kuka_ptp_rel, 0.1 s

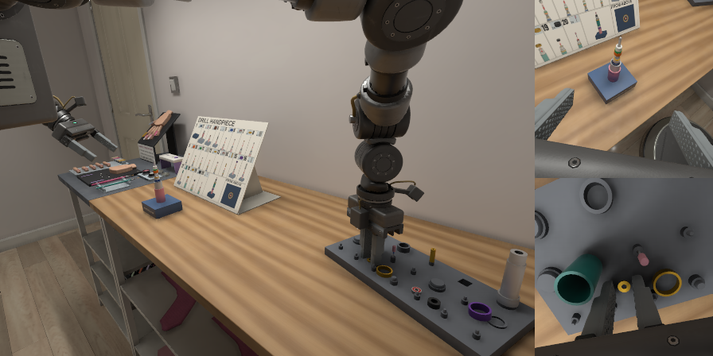R joints 71 75 -116 82 -45 1 155, 352 -629 32, 0 0 -100, -84 -54 0, 21. L joints 92 41 -123 103 -14 11 72, 542 130 211, 13 -72 -68, -98 -18 0, 110. Torso joints 849. Camera -221 -543 390, 93 21 -31, 20 -98 -5

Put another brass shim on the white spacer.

R: PTP_REL {A1 0.06, A2 0.06, A3 0.02, A4 0.14, A5 -0.09, A6 -0.11, A7 0.04}
R: GRIP(17.8)
L: PTP_REL {A1 0.01, A2 0.05, A3 -0.01, A4 0.03, A5 0.01, A6 0.00, A7 -0.03}
